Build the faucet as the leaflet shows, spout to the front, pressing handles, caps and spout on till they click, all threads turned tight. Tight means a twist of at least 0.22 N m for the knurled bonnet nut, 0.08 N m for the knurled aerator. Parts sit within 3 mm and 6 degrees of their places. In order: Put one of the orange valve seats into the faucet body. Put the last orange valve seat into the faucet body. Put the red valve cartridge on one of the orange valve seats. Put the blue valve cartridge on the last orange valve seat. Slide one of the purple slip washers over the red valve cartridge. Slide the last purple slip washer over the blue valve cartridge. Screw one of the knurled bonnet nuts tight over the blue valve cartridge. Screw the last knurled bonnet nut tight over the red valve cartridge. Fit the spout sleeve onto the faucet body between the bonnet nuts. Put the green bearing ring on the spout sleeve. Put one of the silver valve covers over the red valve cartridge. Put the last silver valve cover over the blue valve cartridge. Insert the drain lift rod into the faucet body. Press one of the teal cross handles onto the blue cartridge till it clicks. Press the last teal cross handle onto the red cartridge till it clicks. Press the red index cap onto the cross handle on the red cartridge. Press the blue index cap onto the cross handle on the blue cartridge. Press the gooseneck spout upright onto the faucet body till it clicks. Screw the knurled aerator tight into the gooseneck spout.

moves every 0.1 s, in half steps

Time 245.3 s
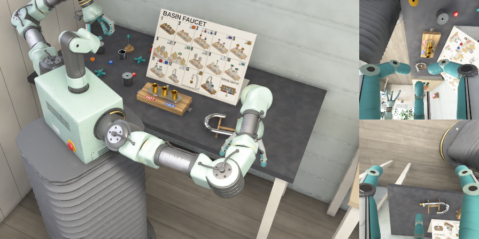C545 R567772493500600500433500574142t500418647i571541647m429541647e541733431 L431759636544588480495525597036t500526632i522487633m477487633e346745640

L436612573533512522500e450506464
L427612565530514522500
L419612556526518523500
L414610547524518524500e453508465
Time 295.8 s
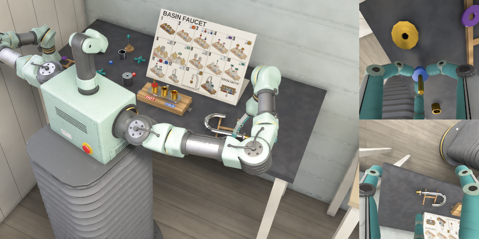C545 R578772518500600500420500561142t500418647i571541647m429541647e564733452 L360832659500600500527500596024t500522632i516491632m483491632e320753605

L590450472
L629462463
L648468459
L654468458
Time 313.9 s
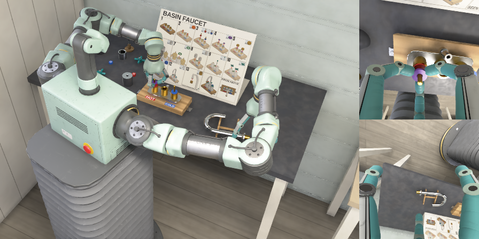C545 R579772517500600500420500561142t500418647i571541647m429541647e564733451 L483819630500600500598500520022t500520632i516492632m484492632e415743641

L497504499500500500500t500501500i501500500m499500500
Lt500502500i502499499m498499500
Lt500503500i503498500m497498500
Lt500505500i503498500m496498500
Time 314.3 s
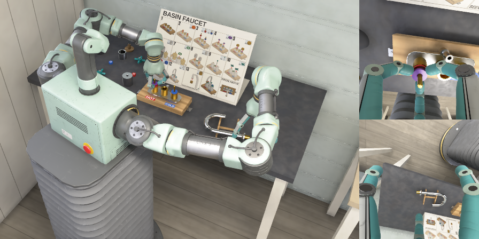C545 R579772517500600500420500561142t500418647i571541647m429541647e564733451 L483819630500600500598500520026t500522632i518491632m482491632e415743641

Li504497500m496497500
hold
Li502498500m498498500
Lm499498501
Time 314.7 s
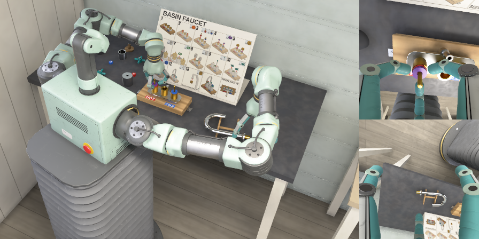C545 R579772517500600500420500561142t500418647i571541647m429541647e564733451 L483819630500600500598500520035t500526632i522487632m478488632e415743641

Li501499501
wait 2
L497460499t500502500i502499500m498499500
L491428505
L464434533
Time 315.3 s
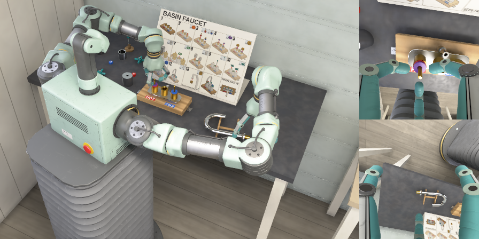C545 R579772517500600500420500561142t500418647i571541647m429541647e564733451 L483813631500600500598500520040t500528632i524486633m476486633e414740641

L430470567500502500500
L401502596
L389514610500504500500
L385518615500504500500
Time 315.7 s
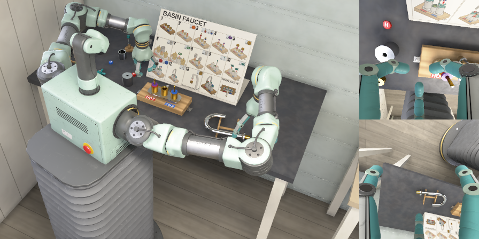C545 R579772517500600500420500561142t500418647i571541647m429541647e564733451 L467812647500600500598500519040t500528632i524486633m476486633e400738643

L385518612500504500500
L382518607500504500500
L375516600501504502500
L365516587501504502500
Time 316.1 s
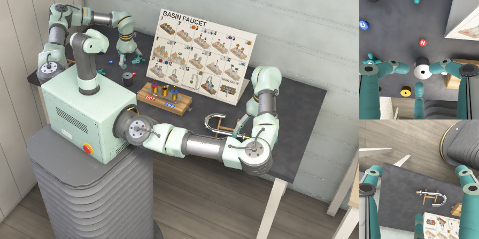C545 R579772517500600500420500561142t500418647i571541647m429541647e564733451 L447816665500600499599500516040t500528632i524486633m476486633e384740643

L358514578502504499500
L352512564502504499500
L347510556500504500500
L345510548501504502500
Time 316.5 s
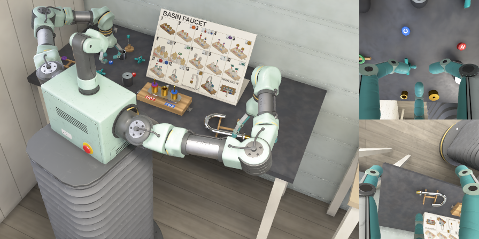C545 R579772517500600500420500561142t500418647i571541647m429541647e564733451 L422818677500600499599500514040t500528632i524486633m476486633e367742639

L345510545501504502500e418502467
L345510545500504500500
L345510545500504500500
L345510545500504500500
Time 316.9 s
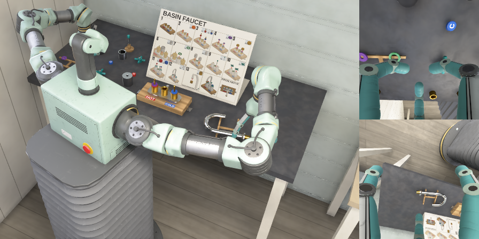C545 R579772517500600500420500561142t500418647i571541647m429541647e564733451 L395820685500600499599500511040t500528632i524486633m476486633e352743633

L345510545501504502500
L345510545501504502500
L352510544501504502500
L374508535
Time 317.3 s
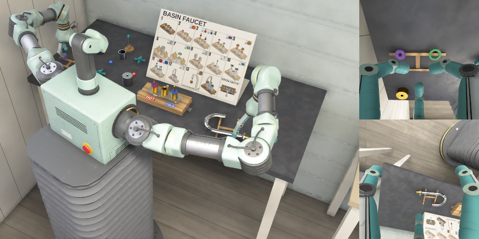C545 R578772517500600500420500561142t500418647i571541647m429541647e564733451 L369823693500600499600500509040t500528632i524486633m476486633e345745629

L404504527
L445500514
L475498505
hold
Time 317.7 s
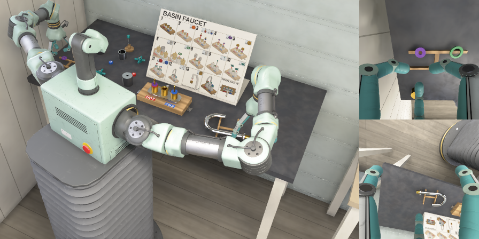C545 R578772517500600500420500561142t500418647i571541647m429541647e564733451 L360823696500600500600500509040t500528632i524486633m476486633e345747629

L499496498500502500500
hold
hold
hold
L509512511
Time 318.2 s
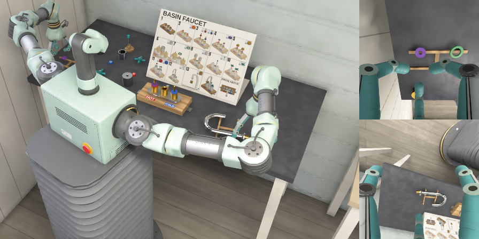C545 R578772517500600500420500561142t500418647i571541647m429541647e564733451 L360823696500600499600500508040t500528632i524486633m476486633e345747629

L518526522502498499500
L520544525
L514552520t500499501m501500500
L508556509t500497499i497502498m504502498
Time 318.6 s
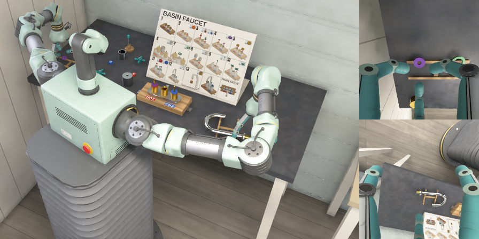C545 R579772518500600500420500561142t500418647i571541647m429541647e564733451 L363830700500600500600500509040t500528632i524486633m476486633e352750633

L502550503t500498500i498501500m502501500
L500540500t500498499i497501499m502501499
L499526498t500496499i495502498m504502498
L501514497t500500501i500500501m500500501
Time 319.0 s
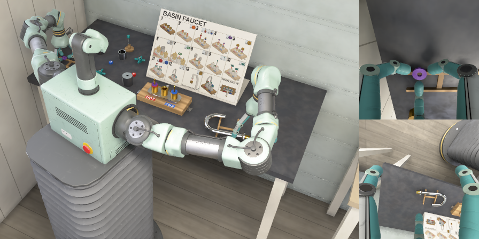C545 R578772517500600500420500561142t500418647i571541647m429541647e564733451 L363838701500600500600500509033t500525632i521488631m479488631e355755634

Lt500501501
hold
Lt500496500i497502500m503502500
Lt500495500i496503500m504503500
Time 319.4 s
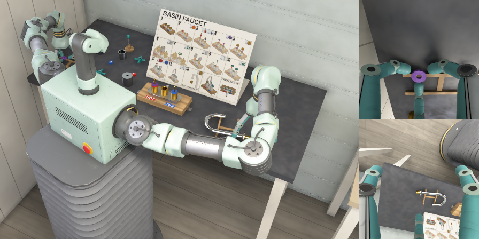C545 R578772517500600500420500561142t500418647i571541647m429541647e564733451 L363839700500600500600500509033t500525633i521488633m479488633e355755634

Lt500495500i496503500m505503500
Lt500496500i496502500m504503500
Lt500497500i496502500m504502500
Lt500502500i499500500m501500500
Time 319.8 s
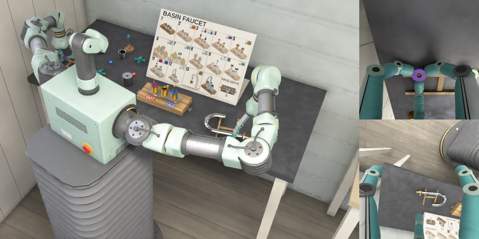C545 R578772517500600500420500561142t500418647i571541647m429541647e564733451 L363839700500600500600500509023t500520633i517490633m483491633e355755634

Lt500500498i497502497m504502497
Lt500497497i494503495m506503495
Lm507504496
Lm506503497
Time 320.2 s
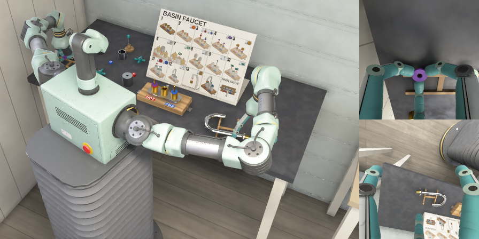C545 R578772517500600500420500561142t500418647i571541647m429541647e564733451 L363839700500600500600500509022t500520632i516491631m485491632e355755634

Li495503498
hold
hold
Lm505503497
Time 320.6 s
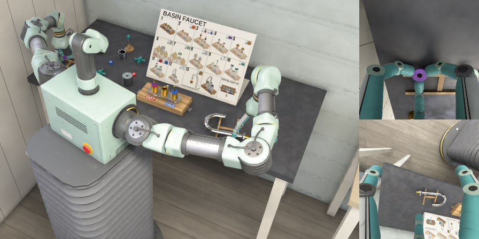C545 R578772517500600500420500561142t500418647i571541647m429541647e564733451 L363839700500600500600500509021t500520632i516491632m485492632e355755634

hold
L502496496
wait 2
L500496496
hold
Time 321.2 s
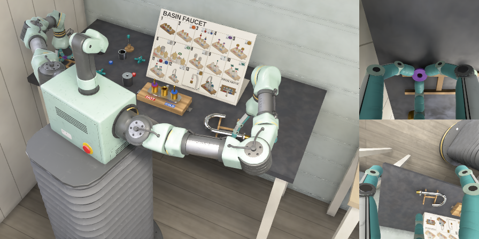C545 R578772517500600500420500561142t500418647i571541647m429541647e564733451 L363839700500600500600500509021t500520632i516491632m485492632e355755634

hold
L501496497
L501484497
L501456497
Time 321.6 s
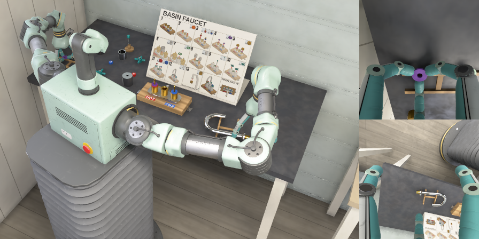C545 R578772517500600500420500561142t500418647i571541647m429541647e564733451 L363838700500600500600500509021t500520632i516491632m485492632e355755634

L514430489
L542416473500502500500
L576422452500504500500
L607442434500506500500e478460487
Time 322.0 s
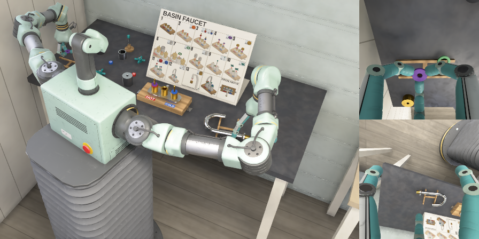C545 R578772517500600500420500561142t500418647i571541647m429541647e564733451 L372825696500600500600500507021t500520632i516491632m485492632e349748632

L627460424
L637472421500506500500
L639476420500506500500
L638476418500506500500
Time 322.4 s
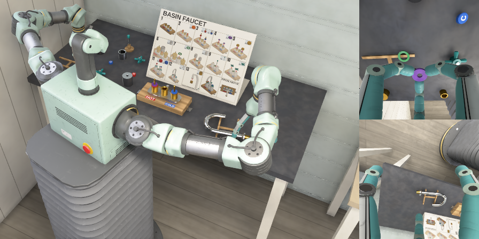C545 R579772517500600500420500561142t500418647i571541647m429541647e564733451 L395820683500600501600500504021t500520632i516491632m485492632e348743631

L638476418499506498500
L638476418499506498500
L636478419499506498500
L636478419498506501500e579480532
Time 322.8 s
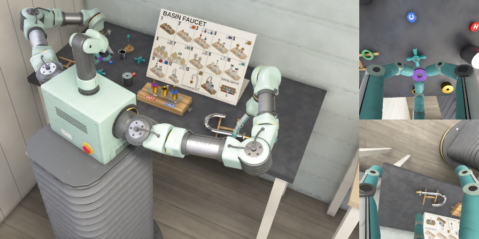C545 R579772517500600500420500561142t500418647i571541647m429541647e564733451 L418817669500600501600500500021t500520632i516491632m485492632e356741635

L636478419e595482534
L638478418499506498500e603482532
L638478418499506498500e610484528
L636478419499506498500
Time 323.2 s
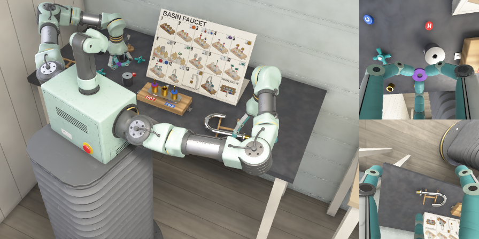C545 R579772517500600500420500561142t500418647i571541647m429541647e564733451 L442813655500600500600500497021t500520632i516491632m485492632e373738640

L634478420500506500500
L636476419500506500500
L636478419499506498500
L637476421499506498500
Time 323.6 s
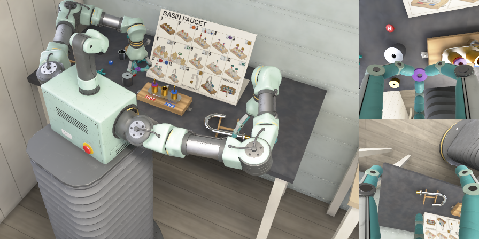C545 R579772517500600500420500561142t500418647i571541647m429541647e564733451 L466810642499600500600501494021t500520632i516491632m485492632e394735643

L634478420499506498500
L634478420500506500500m505502498
L634480420500506500500
L634480420501506497500
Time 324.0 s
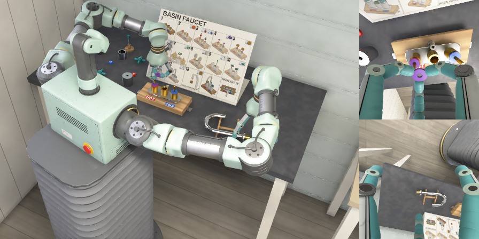C545 R579772517500600500420500561142t500418647i571541647m429541647e564733451 L490807629499600500600501490022t500520632i516491632m485491632e418734639

L622488428501506497500
L596498443
L564506462
L530506480
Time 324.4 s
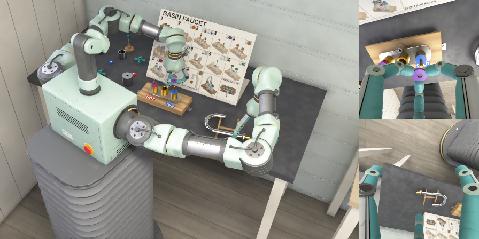C545 R579772517500600500420500561142t500418647i571541647m429541647e564733451 L506807619500600501599501488022t500520632i516491632m485491632e437735632

hold
hold
hold
hold
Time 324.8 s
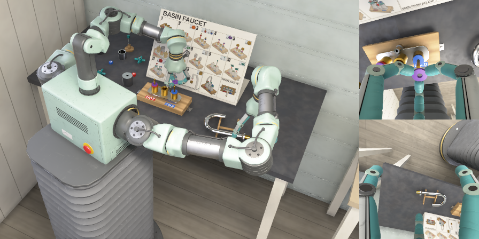C545 R579772517500600500420500560142t500418647i571541647m429541647e564733451 L507807619500600501599500488022t500520632i516491632m485491632e438735631

hold
hold
hold
L494498501
hold
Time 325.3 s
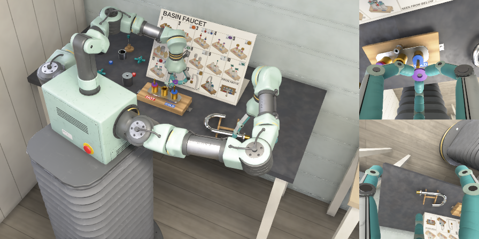C545 R579772517500600500420500561142t500418647i571541647m429541647e564733451 L507807619500600501599500488022t500520632i516491632m485491632e438735632

hold
hold
hold
L496506500498500501500
L495516503
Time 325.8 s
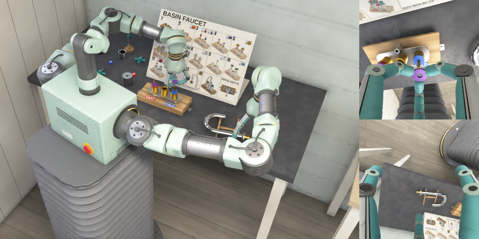C545 R579772517500600500420500561142t500418647i571541647m429541647e564733451 L506808619500600500599500488022t500520632i516491632m485491632e438735632

L494526501
L496528500
L496524500
L497518499
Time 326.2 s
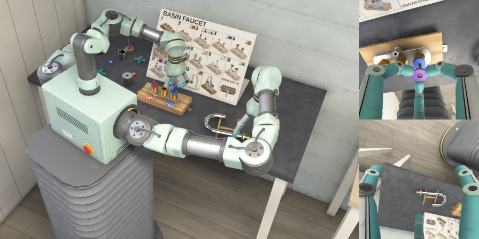C545 R579772517500600500420500561142t500418647i571541647m429541647e564733451 L506813619499600500599500488022t500520632i516491632m485491632e438738632

L497510499
hold
hold
hold
L497514499
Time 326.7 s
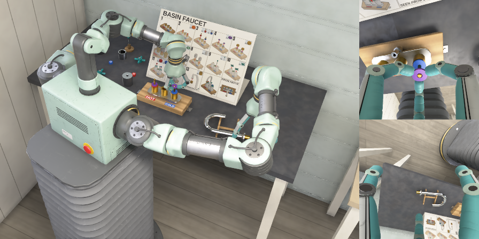C545 R579772517500600500420500561142t500418647i571541647m429541647e564733451 L506814619500600500599500488022t500520632i516491632m485491632e438739632

L497528499
L497534499
L497526499i496502498m504502497
Lt500499499i499501499m501501499
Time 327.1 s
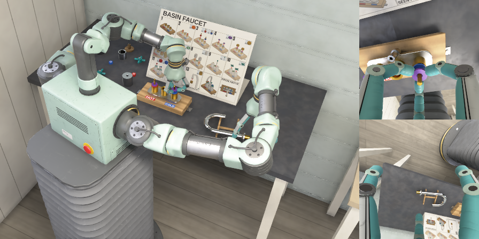C545 R579772517500600500420500561142t500418647i571541647m429541647e564733451 L506819619499600500599501488022t500520632i516491632m485491632e439743632

Lt500501500i501500500m499500500
Lt500502500i502499500m498499500
Lt500504500i503498500m497498500
Lt500504500i503498500m496498500
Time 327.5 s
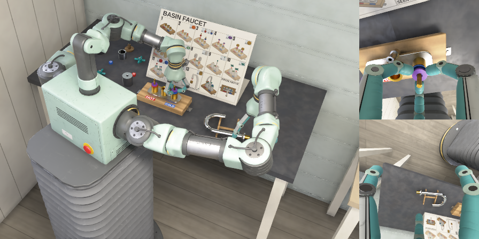C545 R579772517500600500420500561142t500418647i571541647m429541647e564733451 L506819619500600500599500488026t500522632i518490632m482490632e439743632

Li504497500m495497500
hold
Lt500501501
hold
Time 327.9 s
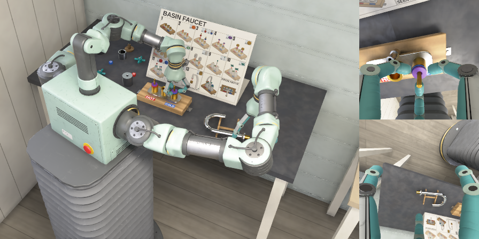C545 R579772517500600500420500561142t500418647i571541647m429541647e564733451 L506819619500600500599500488036t500526633i522487632m478488632e439743632

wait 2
L496460500
L496426500
L497422499
L496448498
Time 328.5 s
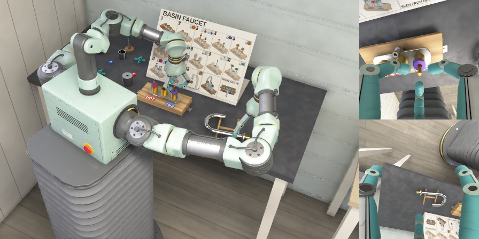C545 R579772517500600500420500561142t500418647i571541647m429541647e564733451 L506811619500600500599500488036t500526633i522487632m478488632e438737632

L496476498
hold
hold
hold
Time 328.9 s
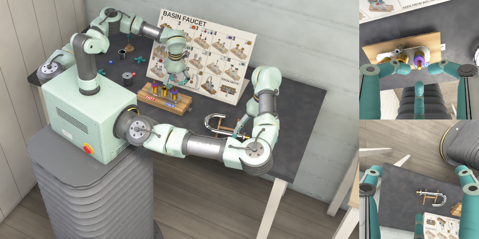C545 R579772517500600500420500561142t500418647i571541647m429541647e564733451 L506808619500600500599500488036t500526633i522487632m478488632e438736632

hold
Li501499500
Lt500506506i506496506m494496506
Lt500521513i521488514m479488514
Lt500543514i533481515m467481515
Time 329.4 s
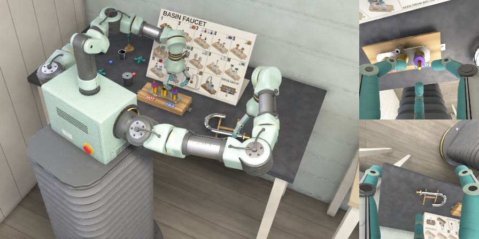C545 R579772517500600500420500561142t500418647i571541647m429541647e564733451 L506808619500600500599500488064t500540643i535480643m465480643e438736632

Lt500544508i537478508m463478508
Lt500532501i529483501m471483501
Lt500517498i517490498m483490498
hold
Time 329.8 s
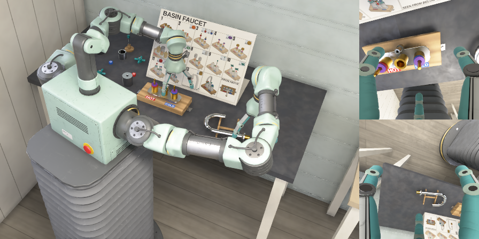C545 R579772517500600500420500561142t500418647i571541647m429541647e564733451 L506808619500600500599500488142t500580647i569460647m431460647e438736632

Lm497498499
L495492499t500495500i497502500m503502500
L484468500t500485500i490506500m510506500
L466444502500498500500t500488500i490506500
L427444506500494500500t500491499i491505499m509505499
